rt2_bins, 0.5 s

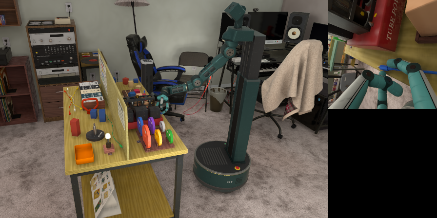R 617 202 840, 22 79 -57, -15 -55 -82, 30, tips 0 29 107, 18 10 152, -18 10 152. Base. Camera 790 2054 1792, -9 -89 -45, -100 9 3

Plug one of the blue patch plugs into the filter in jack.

0 128 128 128 128 128 128 242 128 128 128 117 123 125 135 125 126 128 128 128
